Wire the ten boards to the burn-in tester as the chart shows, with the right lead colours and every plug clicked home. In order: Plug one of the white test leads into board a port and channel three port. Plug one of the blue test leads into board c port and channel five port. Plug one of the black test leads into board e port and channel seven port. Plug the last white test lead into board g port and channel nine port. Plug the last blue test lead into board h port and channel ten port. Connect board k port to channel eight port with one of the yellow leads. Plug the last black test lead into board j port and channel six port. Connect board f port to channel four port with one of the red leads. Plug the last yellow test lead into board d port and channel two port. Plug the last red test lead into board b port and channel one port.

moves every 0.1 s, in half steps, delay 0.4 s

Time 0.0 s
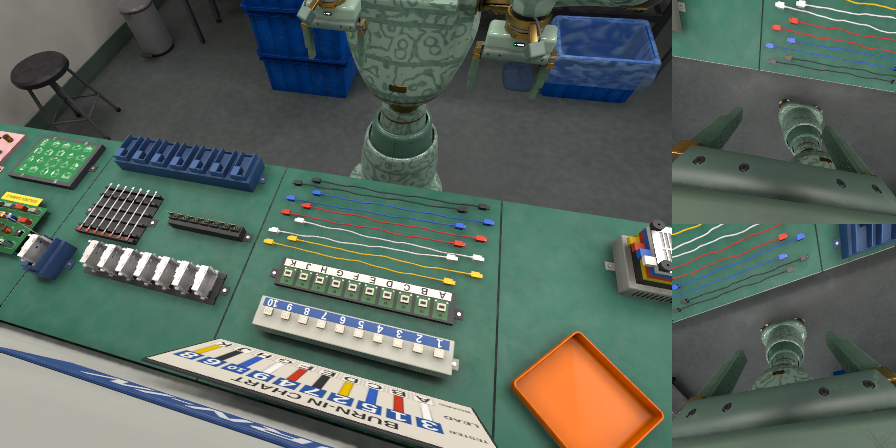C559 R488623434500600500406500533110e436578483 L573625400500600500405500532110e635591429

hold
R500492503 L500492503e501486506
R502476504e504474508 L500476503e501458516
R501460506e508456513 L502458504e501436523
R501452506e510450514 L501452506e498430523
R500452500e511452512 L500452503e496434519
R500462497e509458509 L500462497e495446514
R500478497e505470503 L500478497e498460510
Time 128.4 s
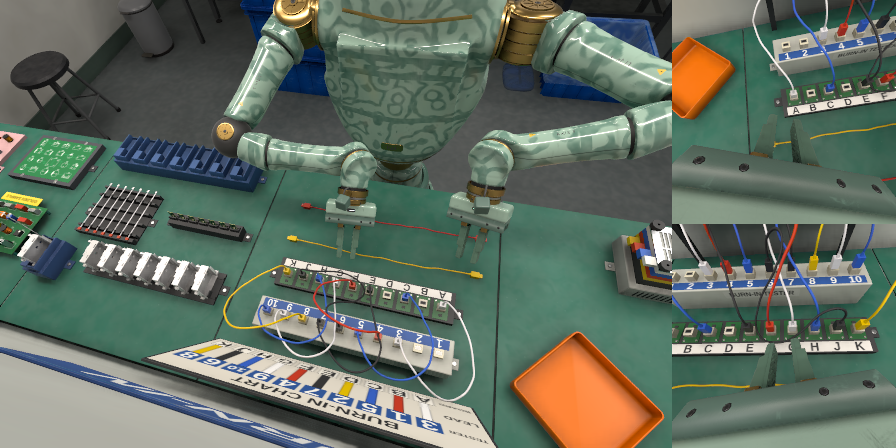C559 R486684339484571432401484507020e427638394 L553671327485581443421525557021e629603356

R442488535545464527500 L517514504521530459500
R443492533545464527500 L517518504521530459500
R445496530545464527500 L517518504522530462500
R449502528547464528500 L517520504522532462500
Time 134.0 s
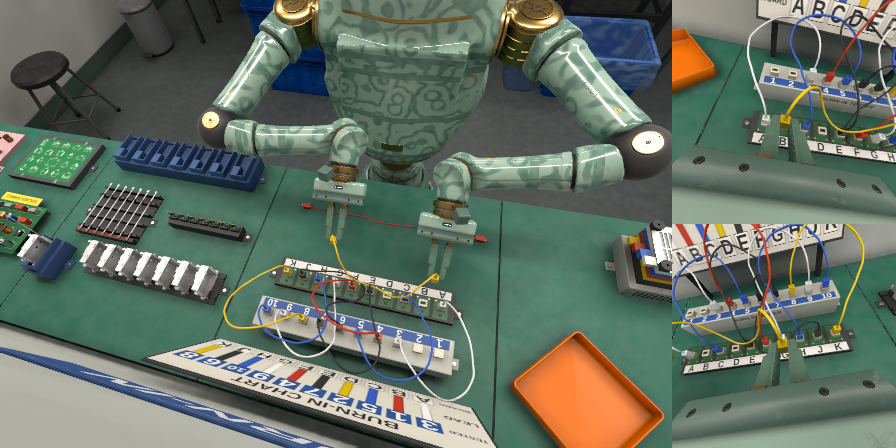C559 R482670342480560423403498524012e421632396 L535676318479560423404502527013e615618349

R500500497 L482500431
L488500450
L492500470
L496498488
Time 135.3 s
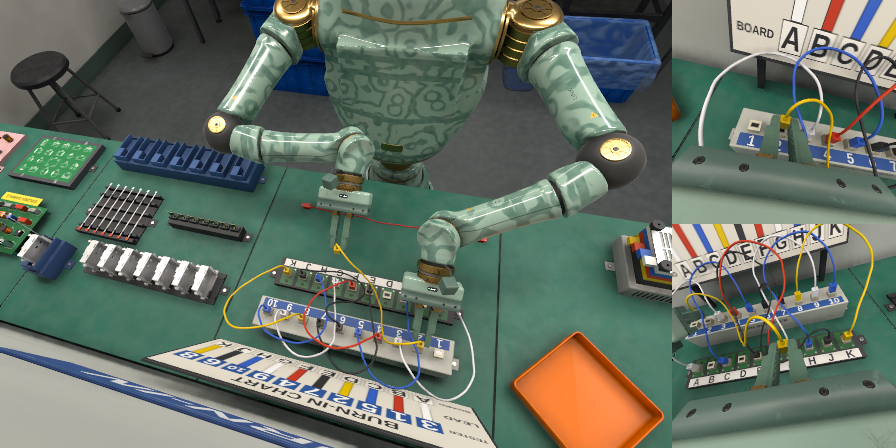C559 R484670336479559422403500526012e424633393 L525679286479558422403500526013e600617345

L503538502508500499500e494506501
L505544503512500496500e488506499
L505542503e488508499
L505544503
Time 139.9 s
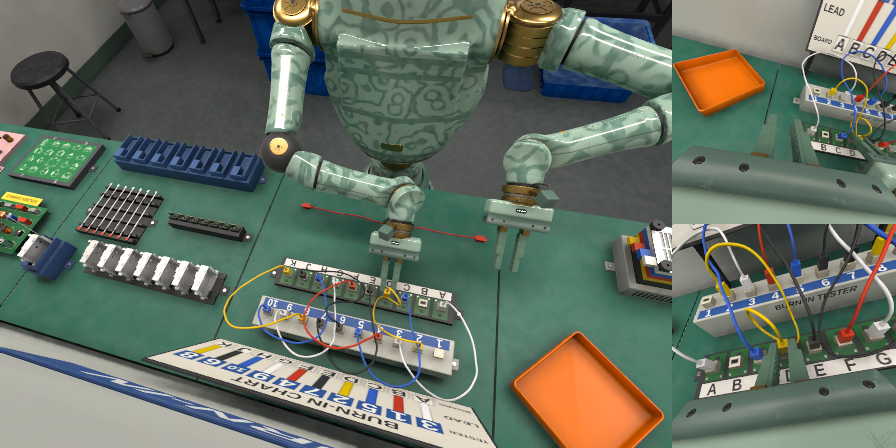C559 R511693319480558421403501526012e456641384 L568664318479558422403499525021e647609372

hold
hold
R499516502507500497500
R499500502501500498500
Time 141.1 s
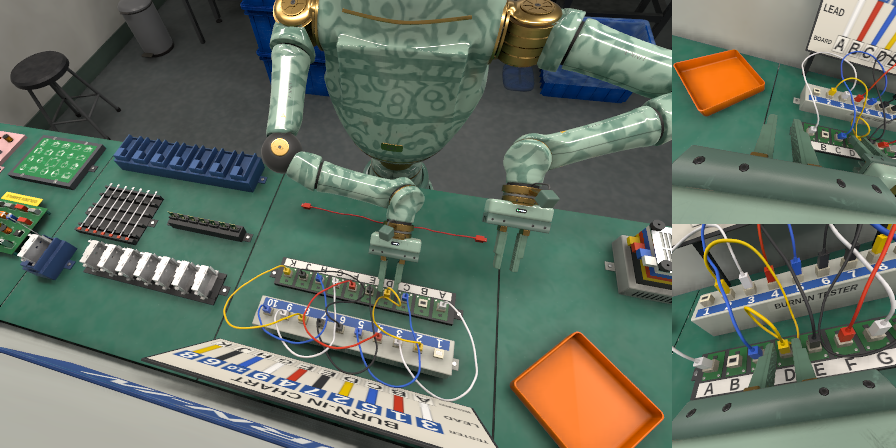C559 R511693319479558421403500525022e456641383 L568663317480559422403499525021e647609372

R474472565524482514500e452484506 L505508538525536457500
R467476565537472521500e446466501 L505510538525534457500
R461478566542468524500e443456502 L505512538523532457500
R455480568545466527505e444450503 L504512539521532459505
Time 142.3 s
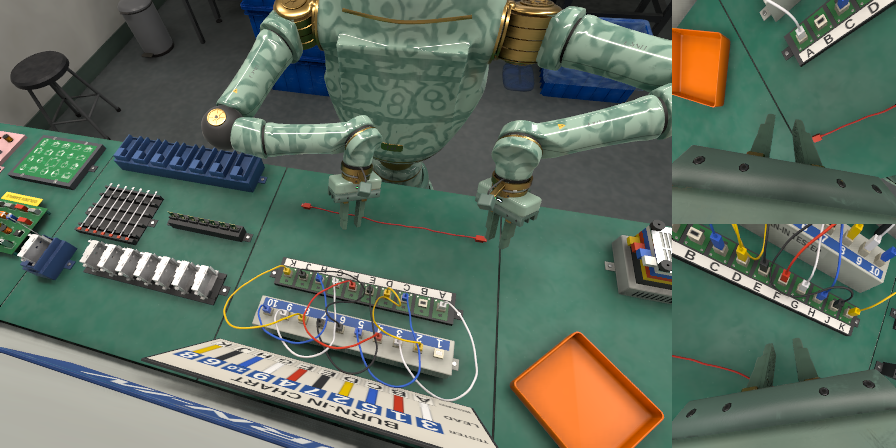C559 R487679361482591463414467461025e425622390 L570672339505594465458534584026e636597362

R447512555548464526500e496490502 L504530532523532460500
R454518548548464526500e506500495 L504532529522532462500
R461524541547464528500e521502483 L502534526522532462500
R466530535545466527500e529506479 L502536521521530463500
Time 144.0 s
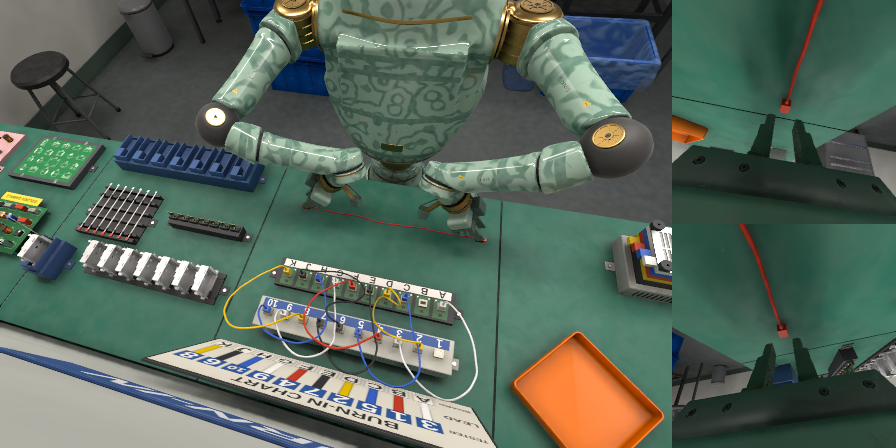C559 R460694388443581516473500404025e425624390 L573694355557581484527500596026e596607343

R500524500 L500524500
R500518500 L500520500
R500512500 L500512500
hold
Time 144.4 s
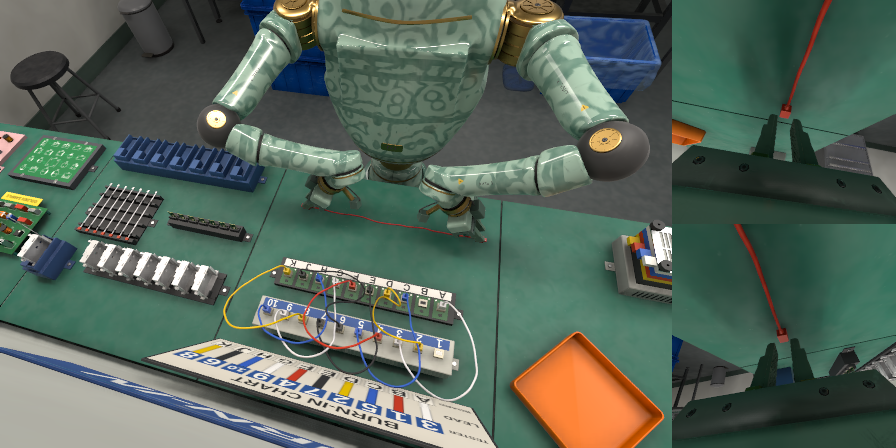C559 R460698387444581516472500404019e424627391 L573698355557581485526500596020e596610343

L500500503
L500500503
hold
R500500500500500500481 L500500500500500500480
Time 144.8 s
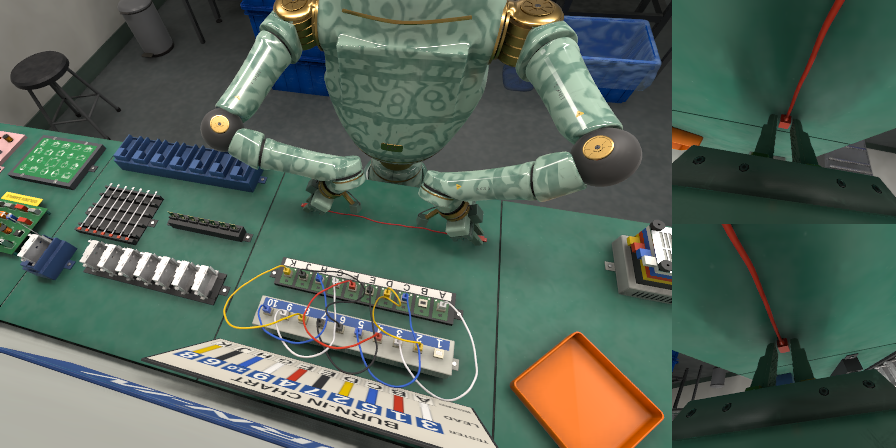C559 R460701387444581516472500404019e425629392 L573701355557581485526500596020e596613343

hold
hold
hold
R502496501 L500494500
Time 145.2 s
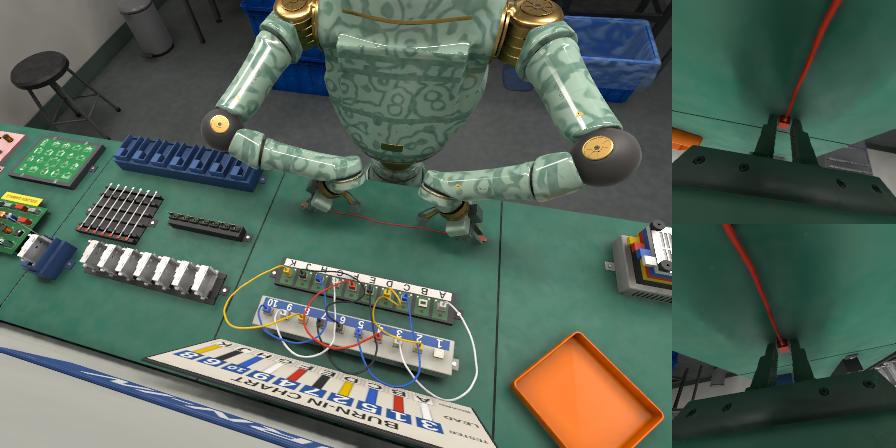C559 R460701387444581516473500404019e425630392 L573701355557581485527500596020e596613343

R508476499497502498500 L493476500498496503500
R515454493489508495500 L484456501493492510500
R523436484476520486500e479456502 L475438497484480526500
R528430478462532478500 L471432489477468540500
R529434469455538473500 L470436484475462546500
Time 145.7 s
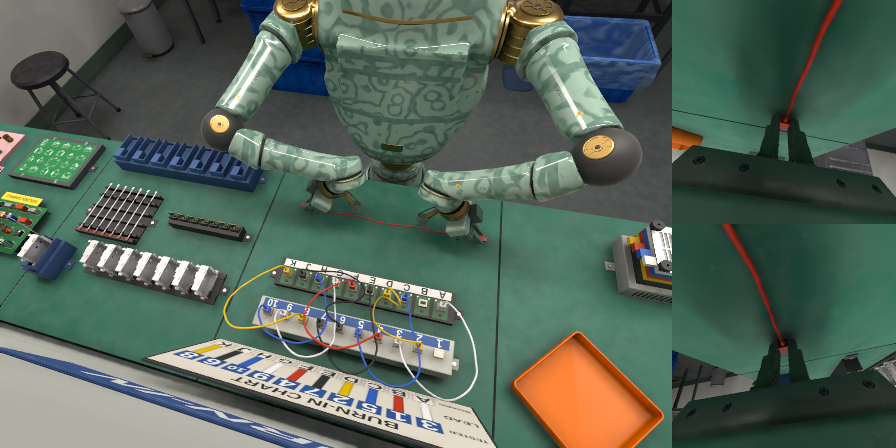C559 R460700387444581516472500404012e425629392 L573700355557581485526500597013e596613343

R530442465453540472500 L469446481474460548500
R530452460453538472500 L468456475473460549500e568488525
R531458456452538474500 L467462470474462548500e560504525
R534462451451540473500 L465468466473462549500
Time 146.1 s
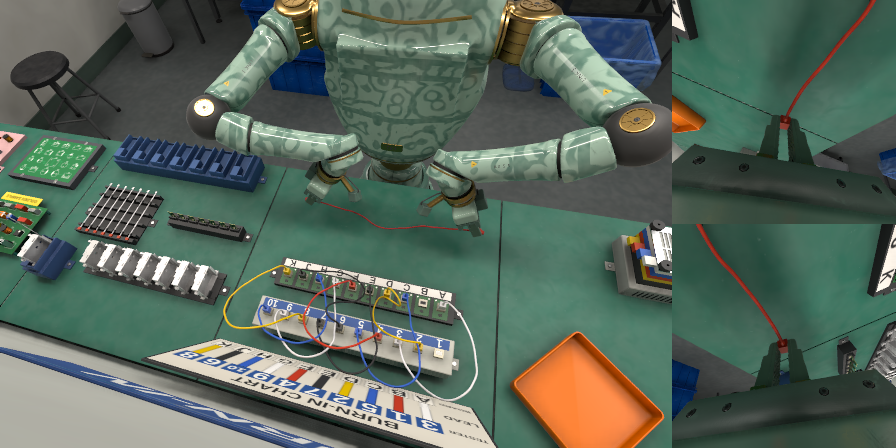C559 R466685382459591503451481415012e419618393 L566686353537591481502519598013e606600346

R537468448452538471500e495512507 L462478464471462548500
R537478443453536472500 L460486460471462548500
R539484437452538474500 L456490455473460549500
R543488435452538474500 L457496453473462549500
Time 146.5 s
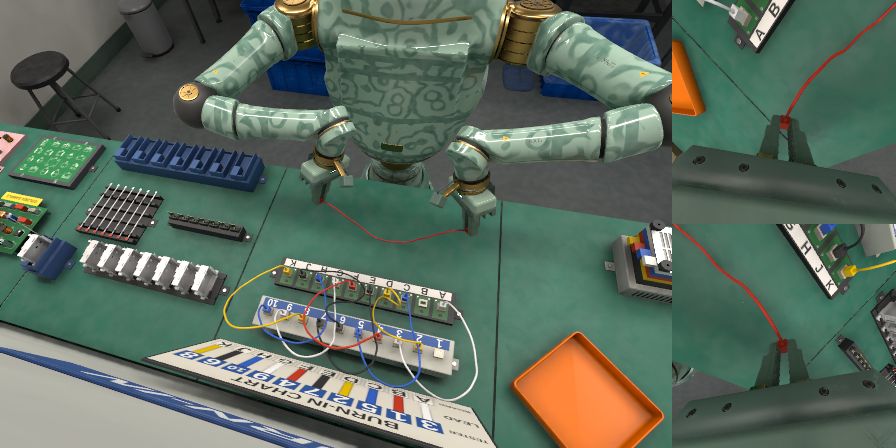C559 R472677374474595482427468439012e416615395 L560678347513595471469532590013e617599350

R542490437451538473500 L458500451471462548500
R537494443451538473500 L460502455471462548500
R532496447452538474500 L462502456473462549500
R533496445452538474500 L461504451473462549500
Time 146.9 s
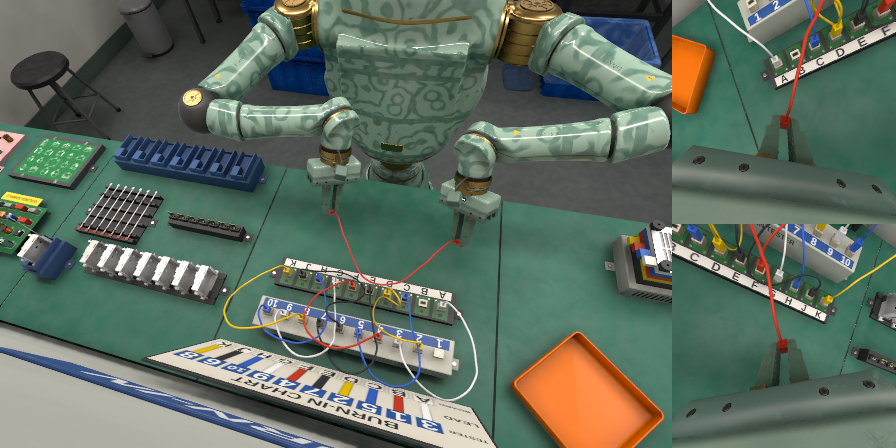C559 R480672361484588455408470475012e417618395 L551675338492587452433531568013e623603352

R535498446456534476500 L461506441473466545500e464552492
R531498446471520485500 L454508419483478527500e455526483
R523498446487508494500 L452510398493492510500e453500480
R511498459 L466508384e463486484
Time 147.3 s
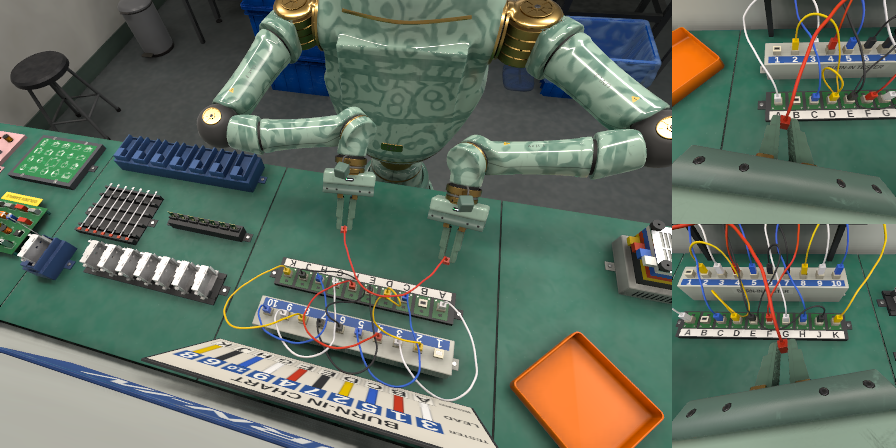C559 R488670348483570431401487511012e424626390 L543675328480570431409513539013e622614352

R502500477 L485506382e476482488
R497500490 L501502398e486486492
R498500496 L509502421e491490496
L511502442e494492498
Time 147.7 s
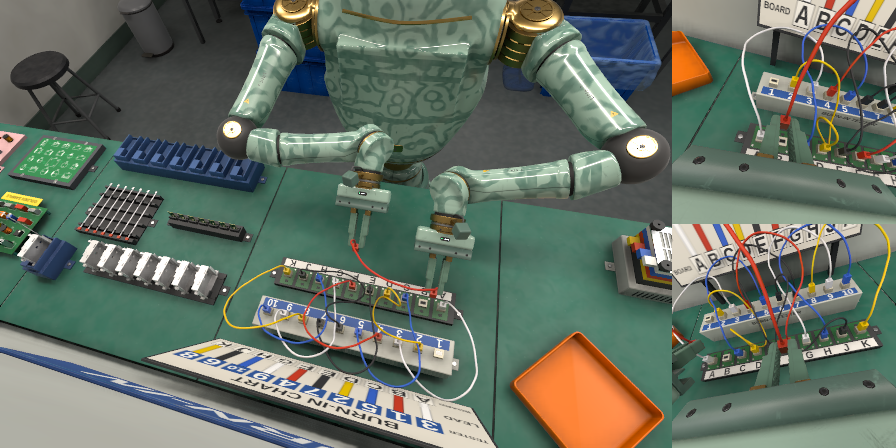C559 R494670335479559422404501526012e434631386 L533677305480559422403500525013e611619348

L511502459
L507502480
L502500494
L500500500
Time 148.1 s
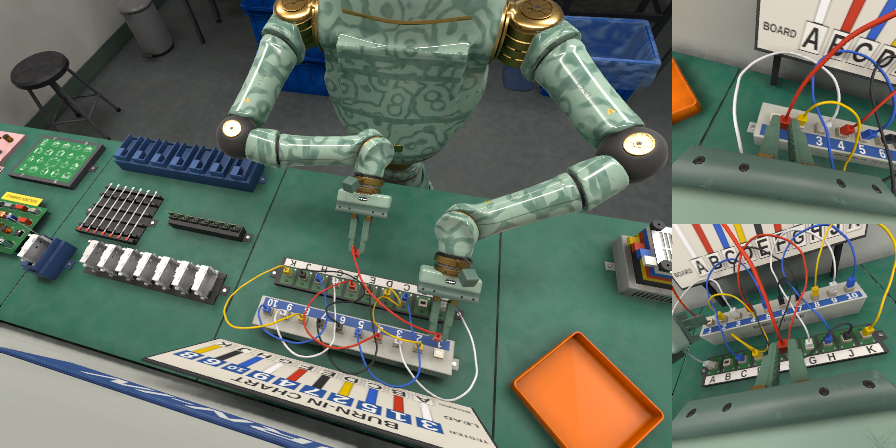C559 R494670334479559422403500526012e434630386 L534678286479559422403500525013e609616347

hold
hold
hold
hold
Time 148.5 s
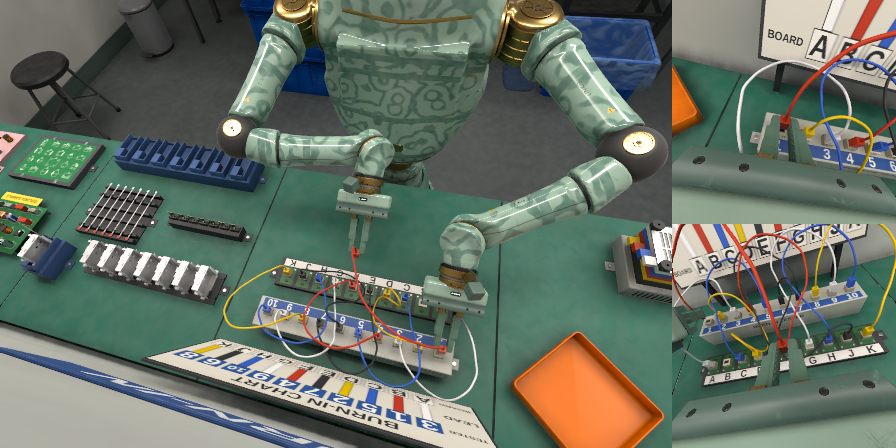C559 R494670334479559422403500526012e434630386 L535678283479559422403500526013e609616347

hold
hold
hold
L500506500
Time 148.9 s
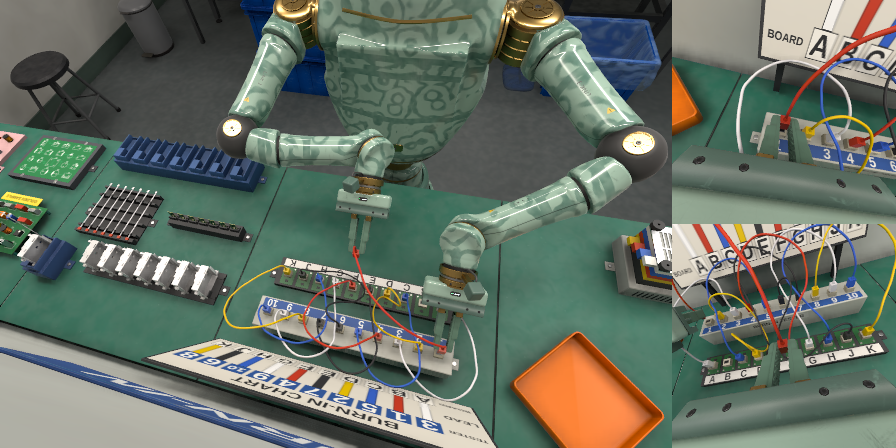C559 R494670334479559422403500526012e434630386 L535678283479559422403500526013e609616347

L497512500
L497516500
L499516502
L502520501502500501500
L503526502503500500500
L503538502507500497500
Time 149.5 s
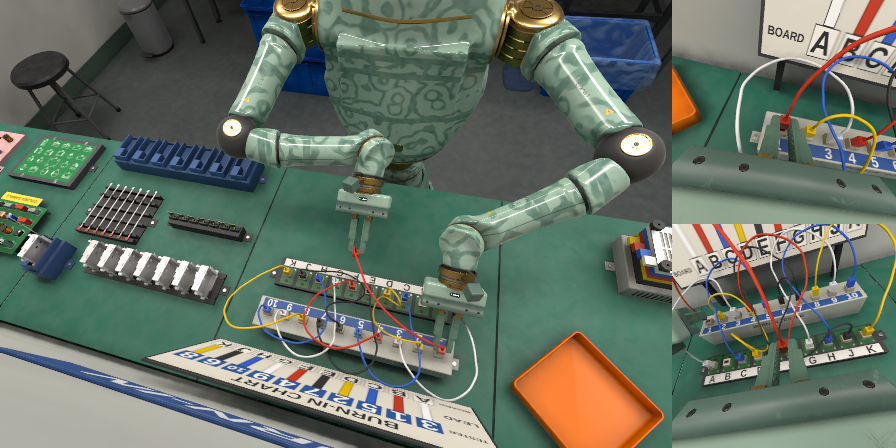C559 R494670334479559422403500526012e434630386 L535680283479559422403500526013e608618347

L505538503510500497500
L505542503
hold
L505542503512500496500
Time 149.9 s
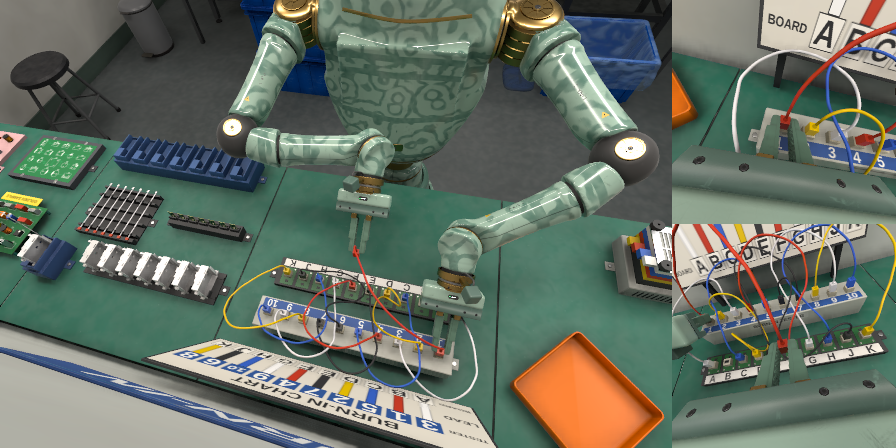C559 R494670334479559422403500526012e434630386 L535683283479559422403500526013e608620347

hold
hold
L503520502506500499500e495496497
L502502501500500500500
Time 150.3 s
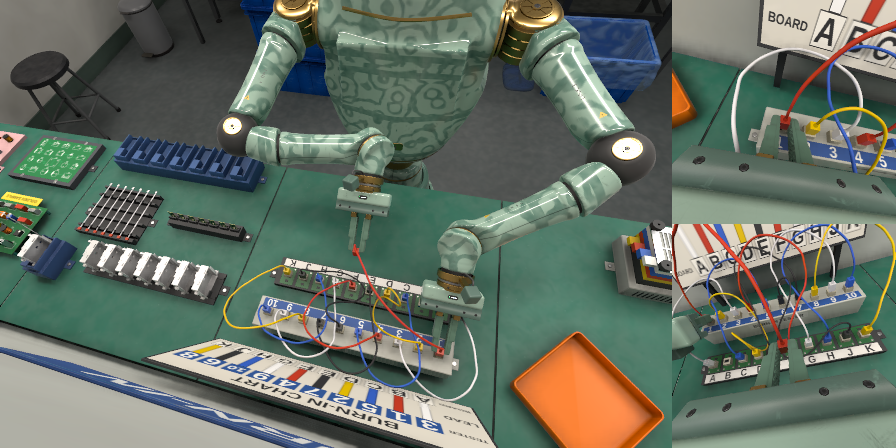C559 R494670335479559422403500526012e434630386 L535683283479558421403500526013e608621347

L500498500
L500496500503500500510
L500496500500500500508
hold
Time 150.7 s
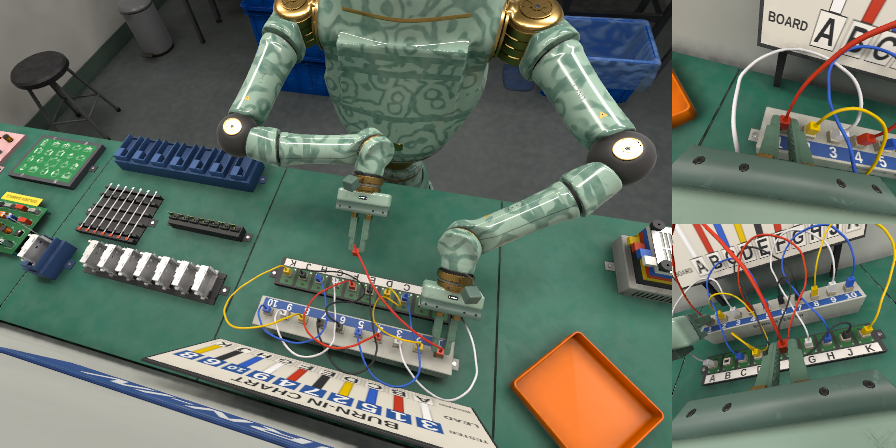C559 R494670334479559422403500526012e434630386 L535683283479558421403500526013e608620347

L502500501
L501498506
L506488523
L512480545
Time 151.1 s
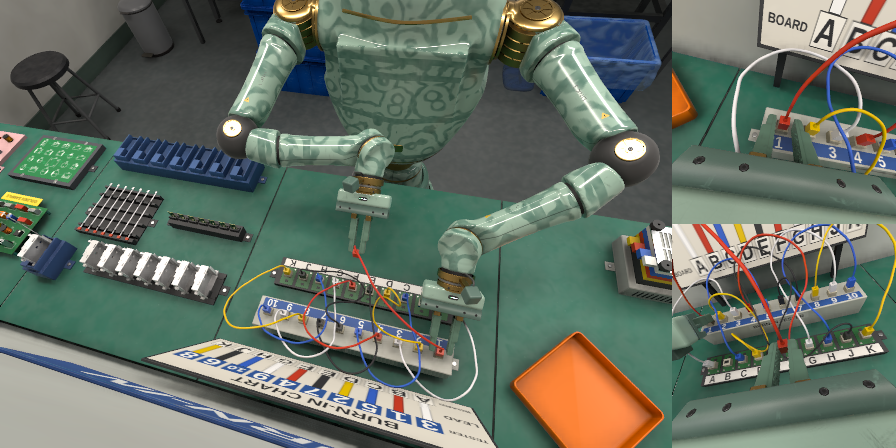C559 R494670334479559422403500526012e434630386 L535683283479558421403500526021e608619347

L522476574e540492513
L527478597e546494518
L529482608e547500520
R504500501 L534488609e543510523
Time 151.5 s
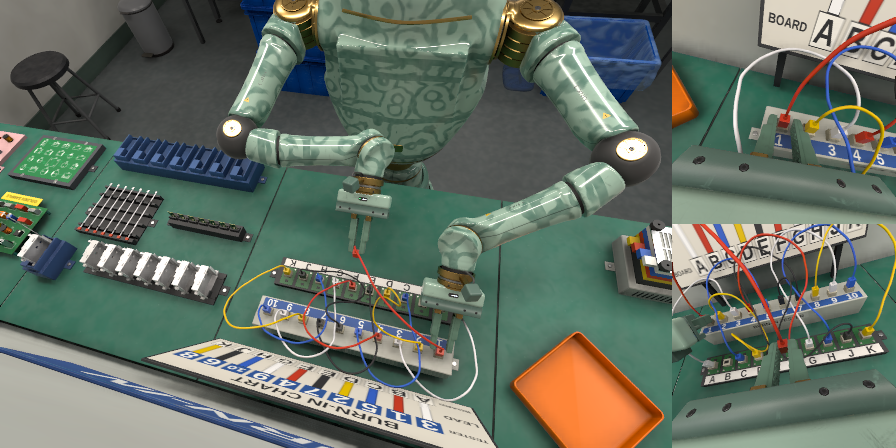C559 R494670334479559422403500526012e434630386 L536681287479558421403500526021e611619348

R519504497 L548488599e553508529
R538508490 L566484583e566500541
R566512483 L587478551e586480558
R585518479 L602474518
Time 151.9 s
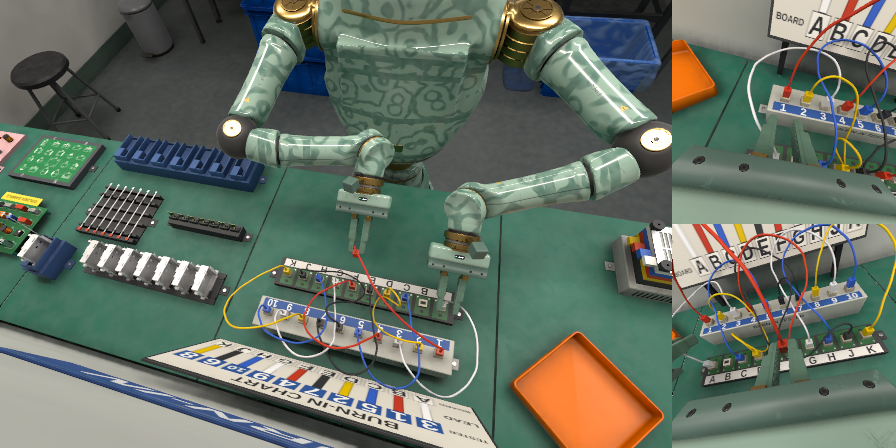C559 R494670334479559422403500526012e434630386 L540677304479558421403499526021e619618351

R596522474 L609470491
R597524473500498500500 L608468475
R594532463e598504488 L603464472
R585542455e595498493 L595464476
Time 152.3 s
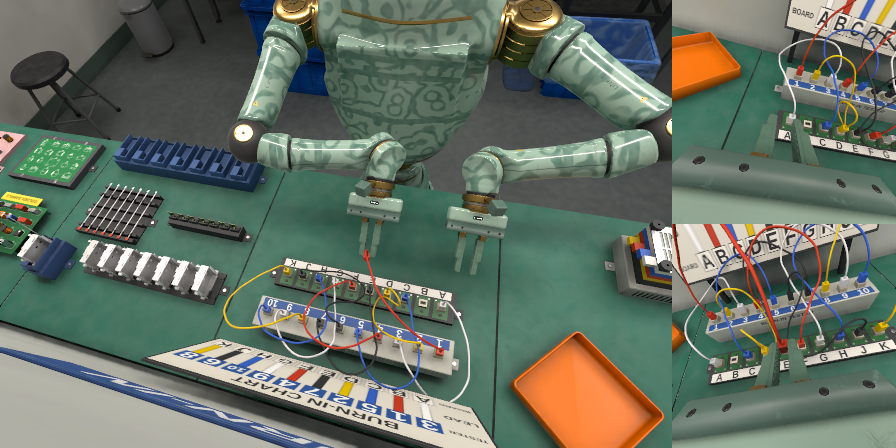C559 R502672331479559422403500526012e442632383 L554673322479558421403499526021e634617360

R559544454 L569474485
R534544455 L543484491
R511536464 L519492497
R499526473 L508496499
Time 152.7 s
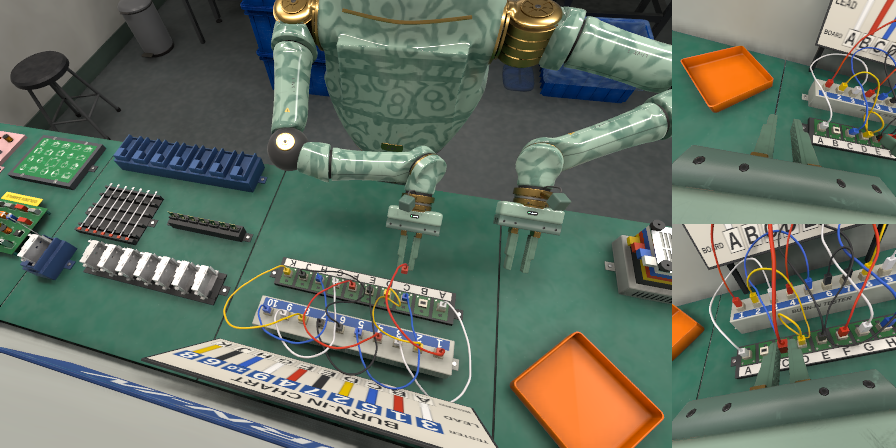C559 R522678325478559422403499526012e464635380 L577666318479558422403499526021e653611383

R498514486
hold
hold
hold
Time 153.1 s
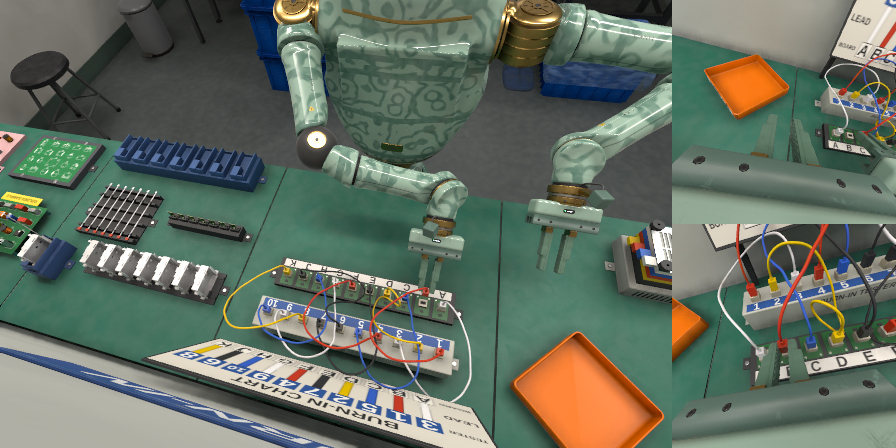C559 R531687315479559422403500526012e476636380 L588663316479558422403499526021e659609394

hold
hold
L497498500
hold
hold
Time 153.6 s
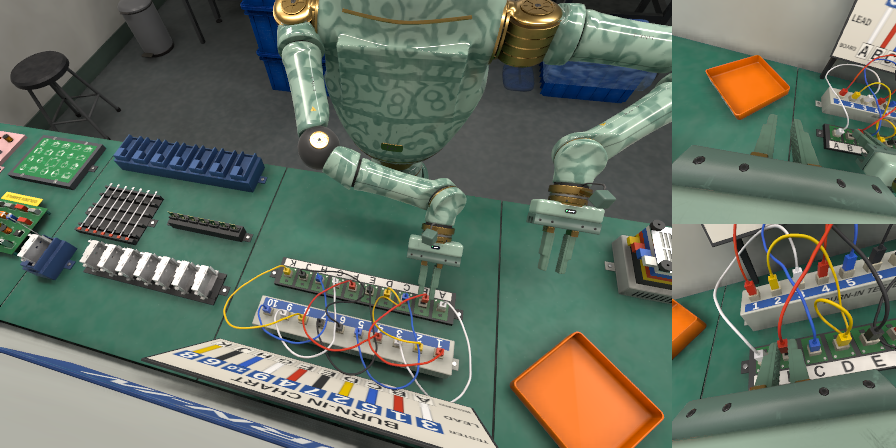C559 R531689313479559422403500525012e477636381 L588662315479558421403499526021e659609395

hold
R499506502
R497512500
R498516499
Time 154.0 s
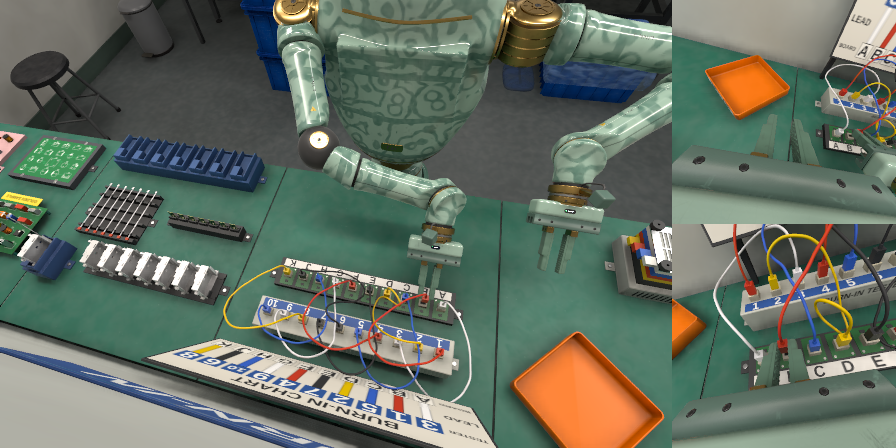C559 R531689313479559422403500525012e477636381 L588662315479558421403499526021e659609394

R500516500
R499518502503500500500
R499522502
R498532503507500497500e506504502
R498534503510500497500
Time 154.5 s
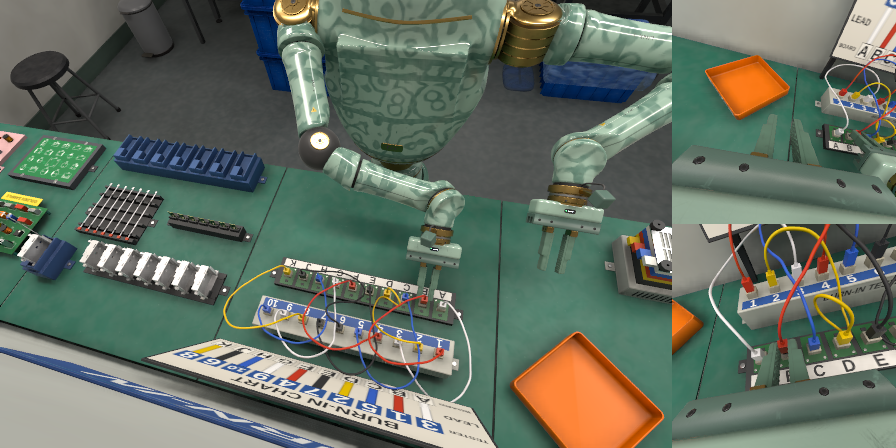C559 R531691313479559422403500526012e477637381 L588662315479558421403499526021e659609394

R498532503
L500502497
hold
hold
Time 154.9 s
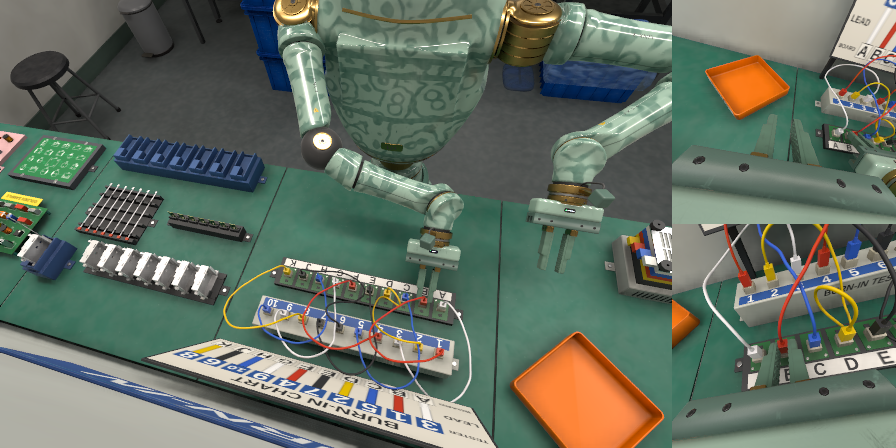C559 R531693313479558421403500525012e478638382 L588662316479558421403499526021e659609394

R499516502507500497500
R499500502503500500500
R500498503501500498500
R500496503500500500510
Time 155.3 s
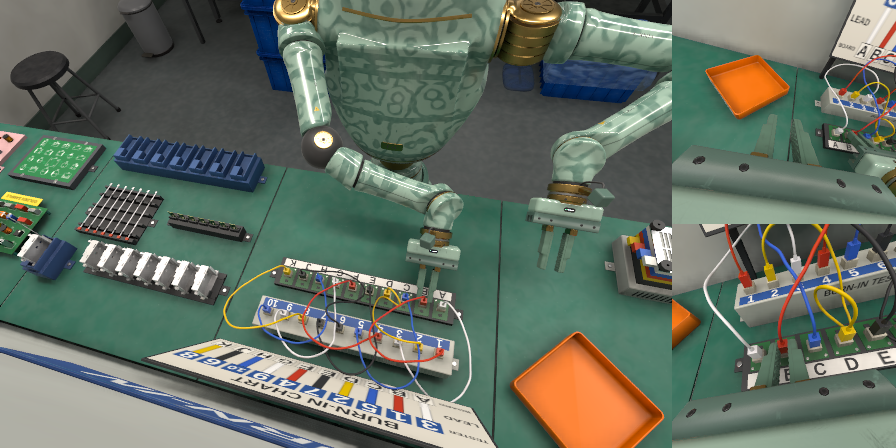C559 R531693313479557421403500525012e478638382 L588662316479558421403499526021e659609394

R502496501500500500508
R500498500
hold
R499498504
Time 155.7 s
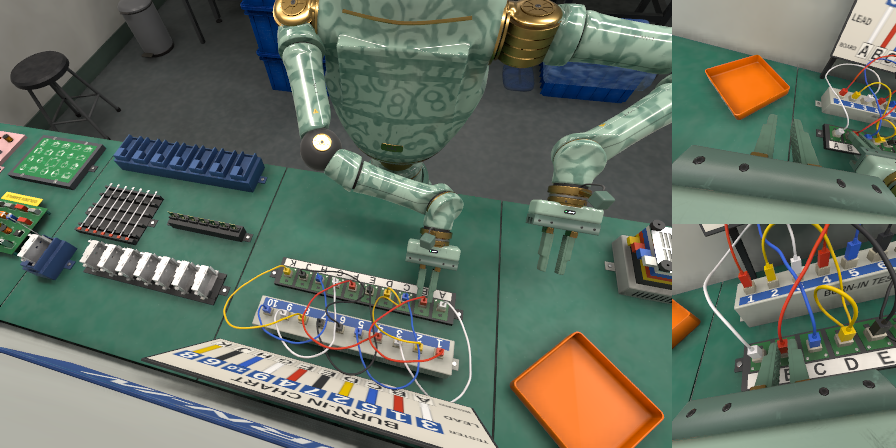C559 R531693313479558421403500525012e478638381 L588663315479558422403499526021e659609394

R505484518 L499500504
R508470535 L501498508
R512450550e485492494 L504496512
R515432562e487492494 L504496512
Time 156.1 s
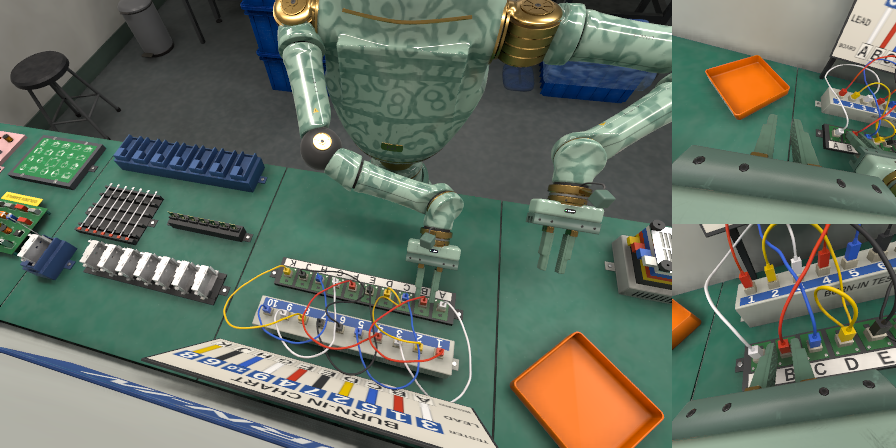C559 R531693313479558421403500525020e478638382 L588662315479558421403499526021e659609394

R516418560e492494497 L506498509
R514414554500502500540e500496500 L507500505500500500540
R512420542500502500540e506498499 L505502503500500500540
R509432533499500502528e509500501 L505502503500500500531
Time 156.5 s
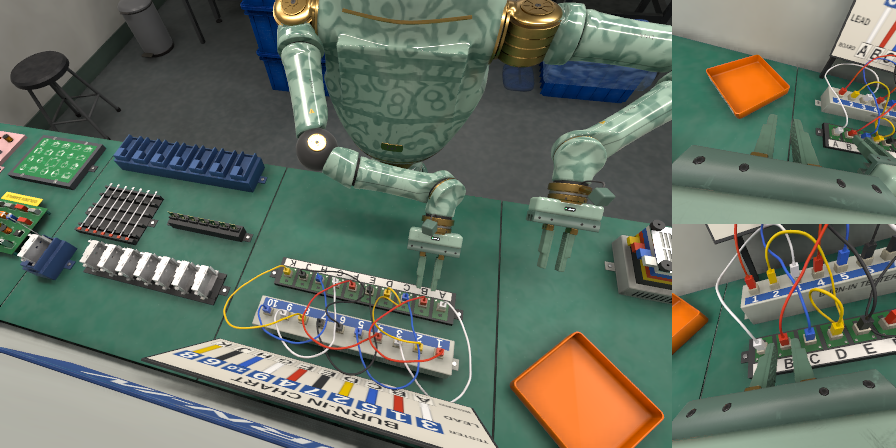C559 R532687320480558421403500525020e475638381 L588662317479558421403499526021e659609396

R505448521e509500501 L502500504
R502464514e509500501 L502498504
R501482508500502500500e507502500
R500494503
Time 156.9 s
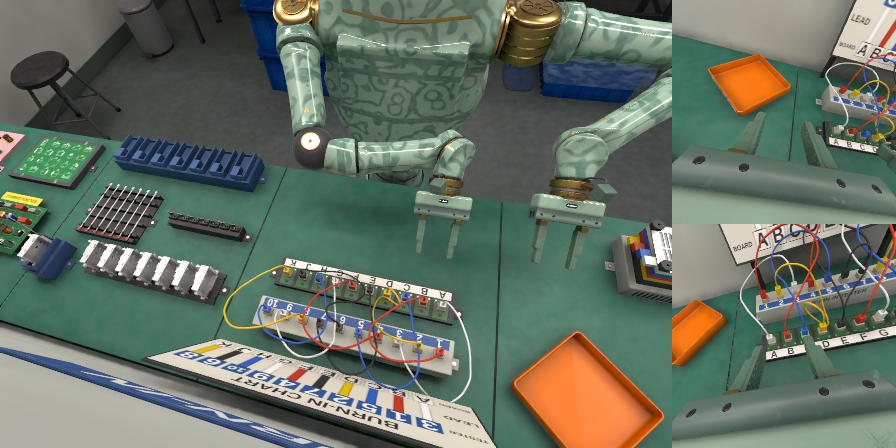C559 R536668332480558421403501525066e475637381 L590662318479558421403499526066e660609398

hold
hold
hold
hold
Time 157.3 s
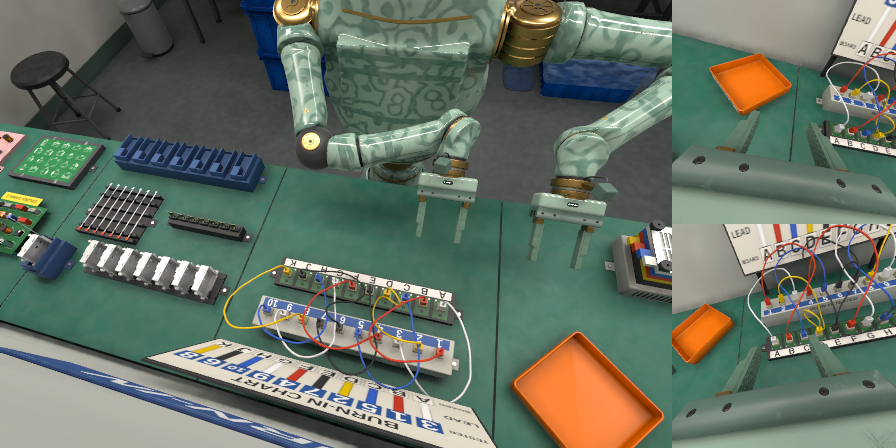C559 R536661335480558421403500525066e476637381 L590662319479558421403499526066e660609399

hold
hold
hold
hold
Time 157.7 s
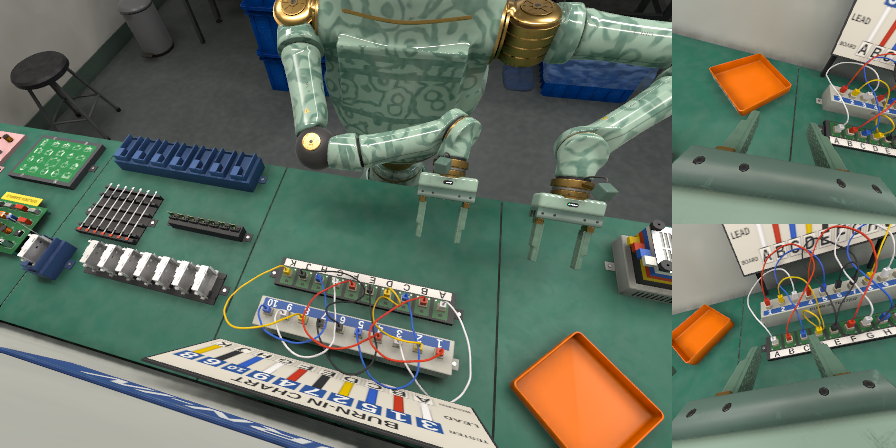C559 R536661335479558421403500525066e476637381 L590662319479558421403499526066e660609399

hold
hold
hold
hold
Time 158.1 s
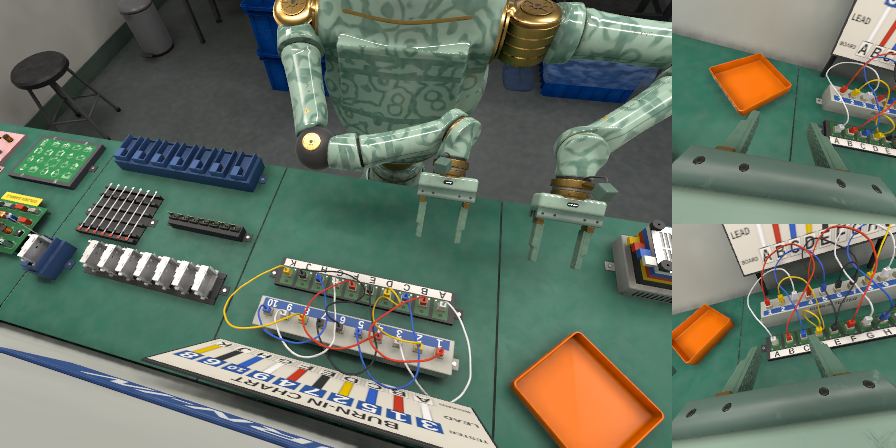C559 R536661335479558421403500525066e476637381 L590662319479558421403499526066e660609399

done
